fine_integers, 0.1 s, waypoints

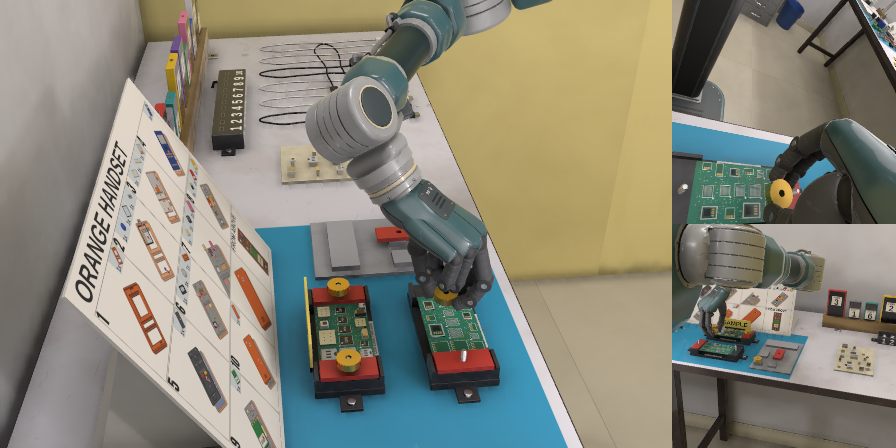R 458 59 81, 0 1 -100, -88 47 0, 18, tips 15 30 124, 24 62 125, 7 64 126, -11 43 56, -22 42 51. Base. Camera 631 740 616, -7 -84 -54, -100 9 -2
45776,5937,8097,-16183,26843,99,1756,1470,3003,12434,2372,6165,12487,666,6353,12564,-1053,4253,5602,-2170,4157,5137,0,0,0

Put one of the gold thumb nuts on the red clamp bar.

45367,8945,7936,-21655,22664,-22,318,1523,4005,12189,2280,5690,12366,622,5732,12330,-985,4205,5629,-2048,3973,5295,-40,-42,-3
